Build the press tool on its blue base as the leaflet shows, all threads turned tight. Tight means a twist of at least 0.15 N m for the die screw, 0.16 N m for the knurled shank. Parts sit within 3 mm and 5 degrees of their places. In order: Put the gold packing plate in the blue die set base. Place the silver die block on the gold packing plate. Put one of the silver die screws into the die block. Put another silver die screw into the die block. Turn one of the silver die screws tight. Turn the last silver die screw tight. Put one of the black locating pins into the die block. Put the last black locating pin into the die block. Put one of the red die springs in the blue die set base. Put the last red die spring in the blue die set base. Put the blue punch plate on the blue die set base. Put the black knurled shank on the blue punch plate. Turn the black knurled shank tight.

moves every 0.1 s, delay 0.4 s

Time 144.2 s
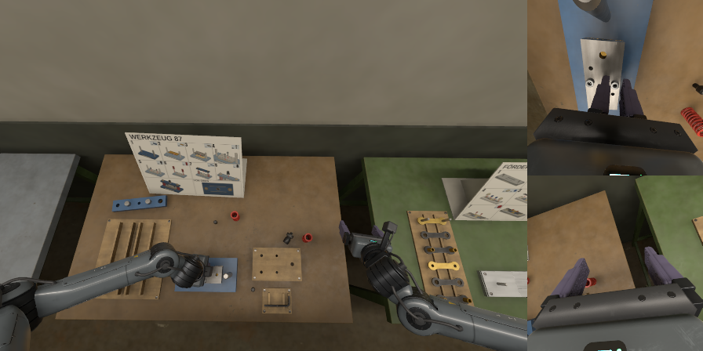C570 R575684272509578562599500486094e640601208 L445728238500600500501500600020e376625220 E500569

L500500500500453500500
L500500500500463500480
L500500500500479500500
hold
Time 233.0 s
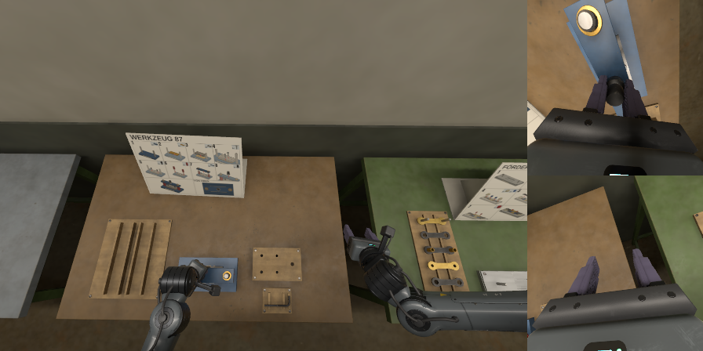C570 R575687270510578562599500485058e637597229 L445714233500600500443500418029e429635148 E500569

L500500500500555500500
L500500500500555500500
L500500500500556500500
L500500500500556500500e486507512
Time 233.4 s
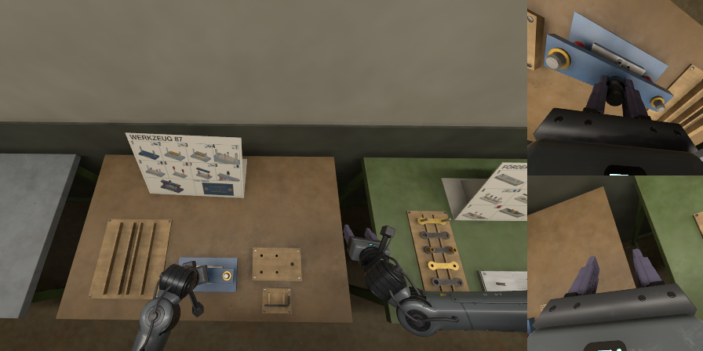C570 R575687270510578562599500485058e637597229 L445714233500600500401500483029e427634148 E500569

L500500500500555500500
L500500500500555500500
L500500500501556500500
L500500500500555500500
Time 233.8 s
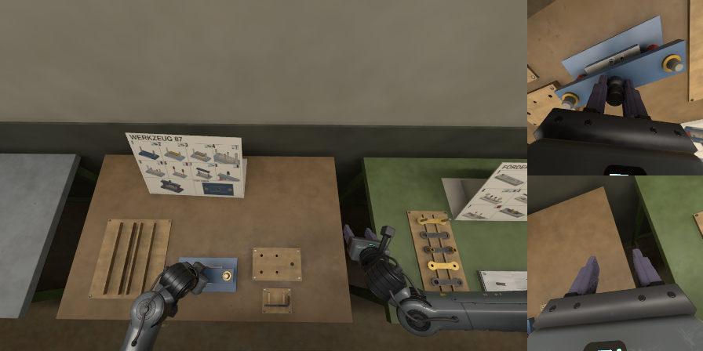C570 R575687270510578562599500485058e637597229 L445714233500600500423500564029e424636151 E500569

L501500501500555500500
L501500500501556500500
L501500500500556500500e454496534
L501500500500555500500e460494534
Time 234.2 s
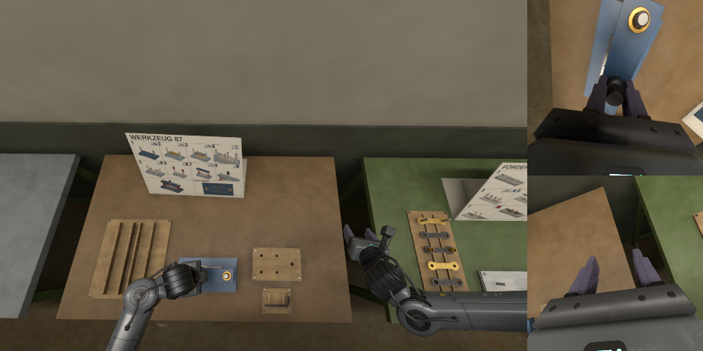C570 R575687270510578562599500485058e637597229 L445714233500600500498500600029e416639158 E500569

L501500500500555500500
L501500500500556500500e468490532
R501500500 L501500500500556500500
L500500500500555500500e478489527
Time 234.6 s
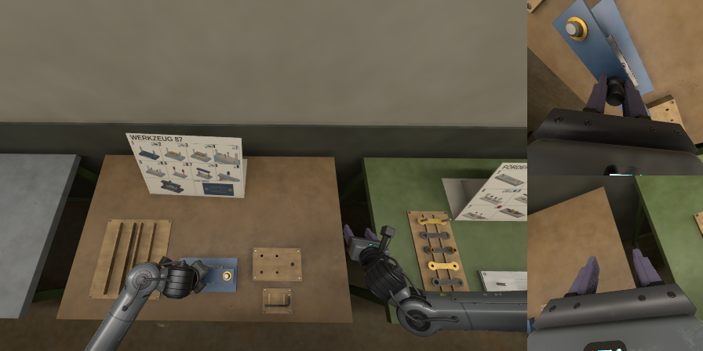C570 R575687270510578562599500485058e637597229 L445714233500600500575500567029e401639170 E500569

L500500500500555500500
L500500500500556500500
L500500500500556500500e488492521
L500500500500556500500
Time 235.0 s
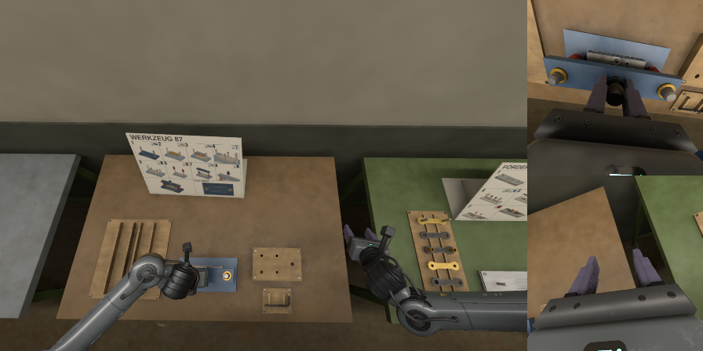C570 R575687270510578562599500485058e637597229 L445714233500600500599500487029e387635185 E500569

L500500500500556500500
L500500500500554500500
L500500500500547500500e495495513
L500500500500538500500
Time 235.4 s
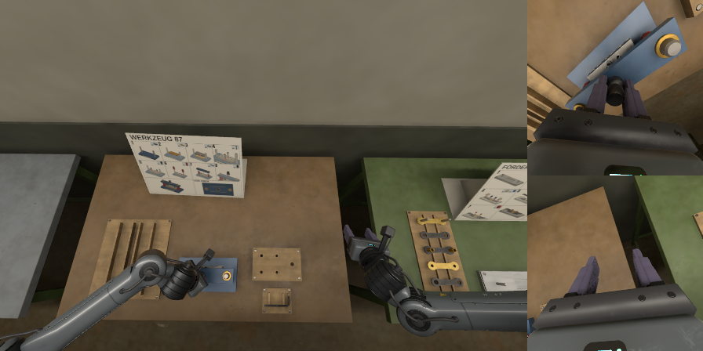C570 R575687270510578562599500485058e637597229 L445714233500600500555500416029e379630196 E500569

L500500500500521500500
L500500500500507500500
hold
hold
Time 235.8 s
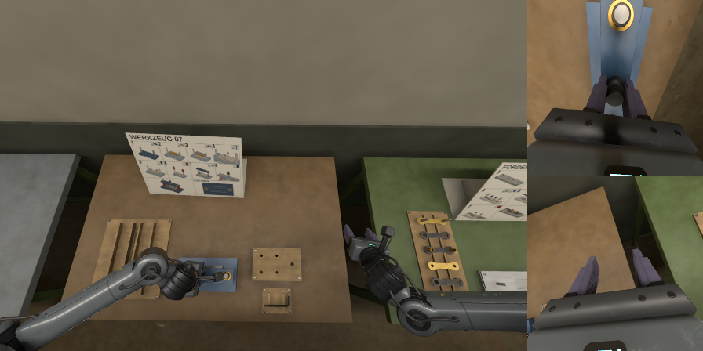C570 R575687270510578562599500485058e637597229 L445714233500600500481500402029e376627203 E500569

L500500500500499500510
L500500500500500500508
L500500500500500500500
hold
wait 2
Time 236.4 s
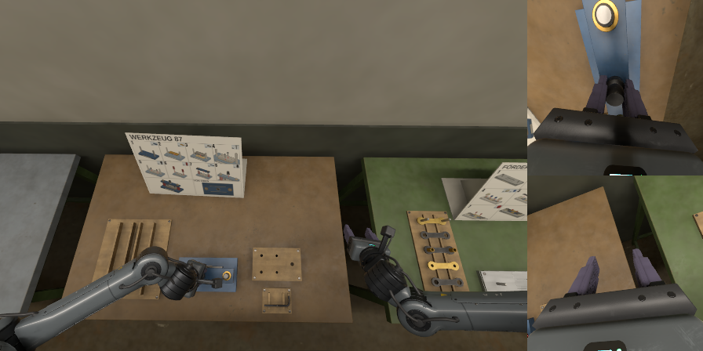C570 R575687270510578562599500485058e637597229 L445714233500600500469500405029e375626205 E500569

L500500500500497500500
L500500500500485500500
L500500500500470500500
L500500500500456500500e506506485
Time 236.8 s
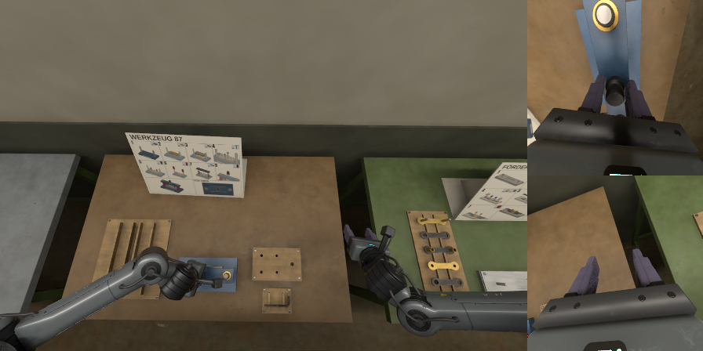C570 R575687270510578562599500485058e637597229 L445714233500600500469500405037e375626205 E500569

L500500500500448500500
L501500500500445500500
L500500500500444500500e511509479
L500500500500444500500
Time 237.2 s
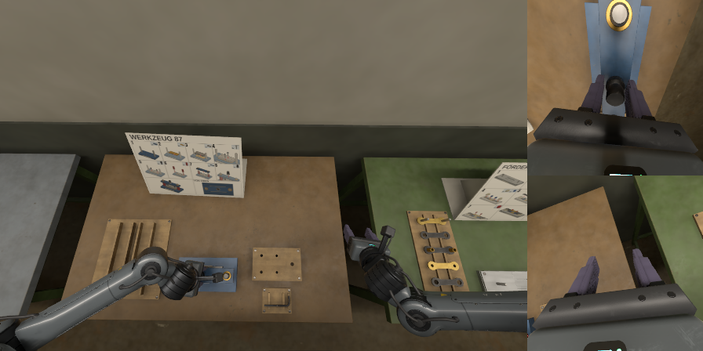C570 R575687270510578562599500485058e637597229 L445714233500600500493500400037e376627203 E500569

L500500499500444500500
L500500501500444500500e517510474
L500500501500444500500
L501500499500444500500e524510471
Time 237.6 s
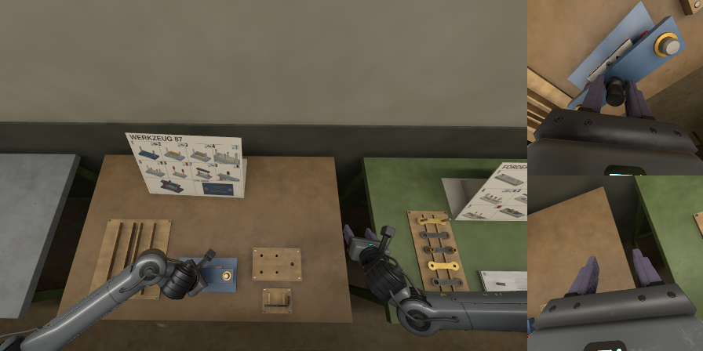C570 R575687270510578562599500485058e637597229 L445714233500600500569500427037e380631195 E500569

L500500500500444501500
L500500500500445501500e534510467
L500500501500445500500
L500500500500444500500
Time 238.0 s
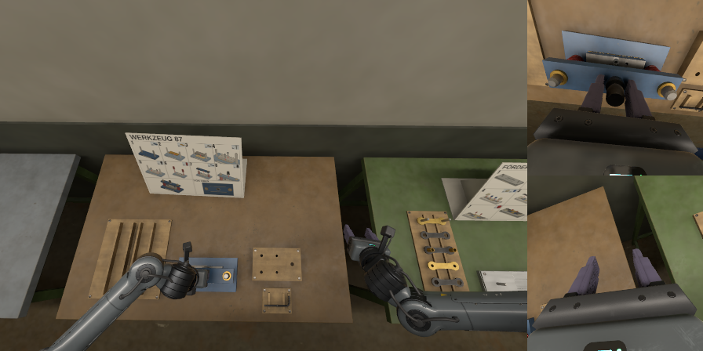C570 R575687269510578562599500485058e637597229 L445714233501600500600499505037e387635184 E500569

L500500500500444500500
L501500500500445500500
L500499501500445501500
L500499501500445501500
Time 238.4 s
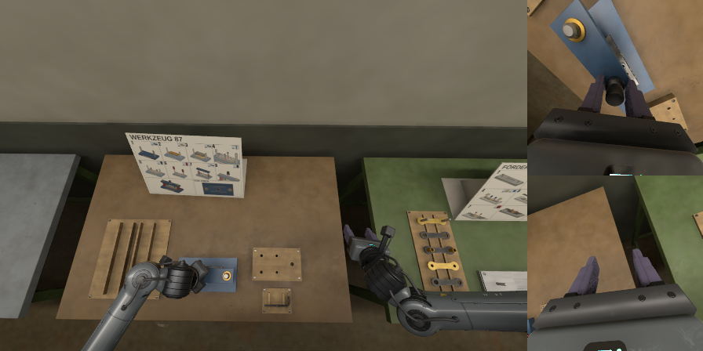C570 R575687270510578562599500485058e637597229 L445714233500600500561500579037e402639169 E500569

L500500500500445500500
L499500500501445500500
L500499501501445501500
L499499501500445500500
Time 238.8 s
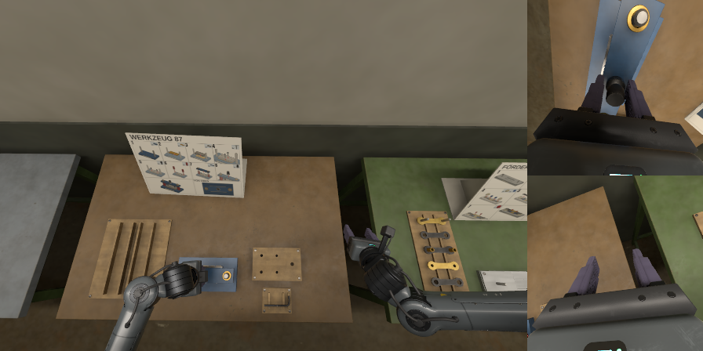C570 R575687270510578562599500485058e637597229 L445714233500600500479500598037e417639157 E500569

L500500501500444500500
L501500500500445500500
L499499501501445500500
L500500500500445500500
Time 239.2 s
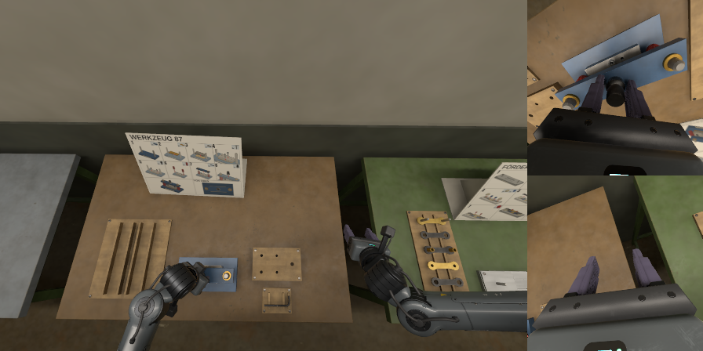C570 R575687269510578562599500485058e637597229 L445714233500600500412500548037e422636151 E500569

L500500500500446501500
L500500500500453501500
L498500500500463500463
L500500500500479500500
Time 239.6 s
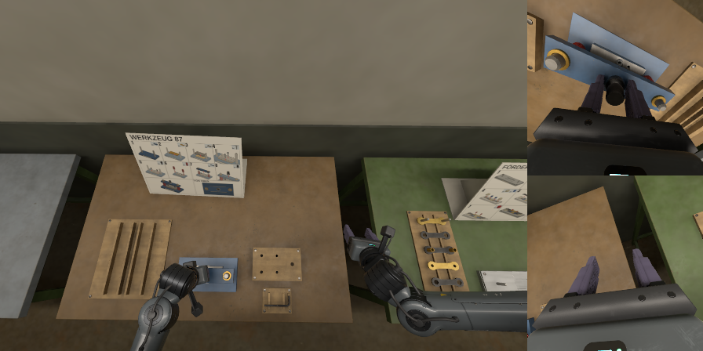C570 R575687270510578562599500485058e637597229 L445714233501600500406501465037e427635148 E500569

L501500500500493500500
hold
hold
hold
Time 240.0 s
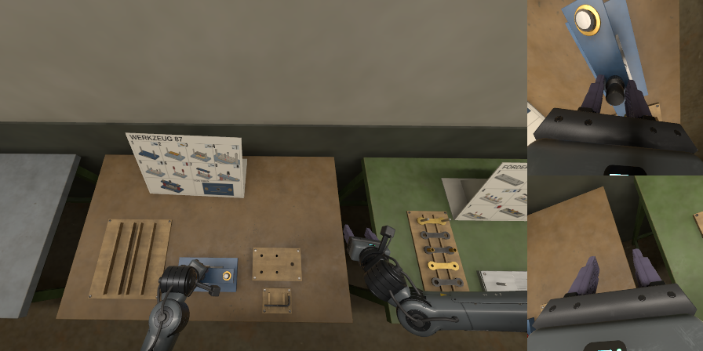C570 R575687270510578562599500485058e637597229 L445714233500600500453500412037e430635148 E500569

L500500500500503500500
L500500500500516500500
L500500500500531500500
L501500500500544500500
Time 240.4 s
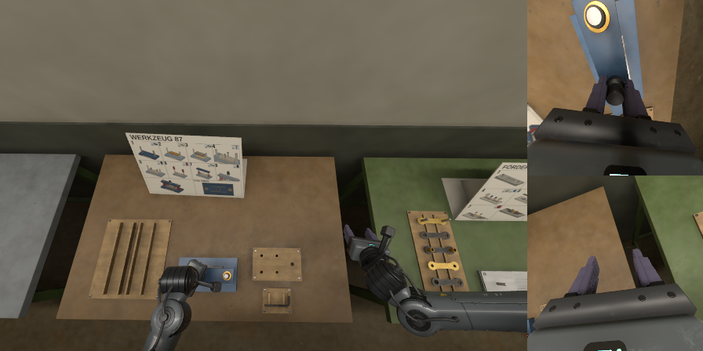C570 R575687270510578562599500485058e637597229 L445714233500600500458500409029e429635148 E500569

L500500500500552500500
L500500500500555500500
L500500500500555500500
L500500500500555500500
